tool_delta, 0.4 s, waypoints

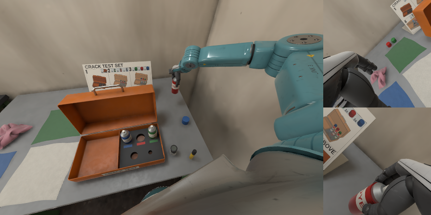R 84 384 542, -1 100 3, -20 -3 98, 37, tips 16 19 124, 21 71 125, 4 71 125. L -687 214 4, 0 100 0, 19 0 -98, 96, tips 15 12 123, 21 -106 124, 4 -106 125. Base. Head -26 49. Camera 1406, 0 75 66, 100 0 0

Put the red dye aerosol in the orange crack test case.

R522506499500500495485t501524494i500484496m500493498 L500500500500500500500 B502504477
